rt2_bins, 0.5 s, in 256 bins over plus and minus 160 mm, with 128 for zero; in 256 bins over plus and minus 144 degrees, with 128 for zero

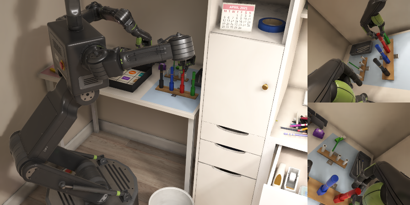R 525 -82 142, -1 0 -100, 86 51 -1, 9, tips 15 33 125, 24 58 126, 7 58 126, -10 40 66, -21 39 59. L 403 101 194, 0 -1 -100, -94 34 0, 8, tips 15 -30 125, 16 -63 126, 6 -43 74, -10 -40 66, -22 -39 59. Base. Camera -402 -1419 1006, 41 73 -55, 87 -49 0

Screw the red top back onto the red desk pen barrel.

0 128 128 128 128 128 79 255 129 135 125 127 123 126 127 125 126 128 128 124 129 129 125 128 128 128 128 128 128 234 128 128 128 128 128 128 128 128 128 128 128 128 128 128 128 128 128 128
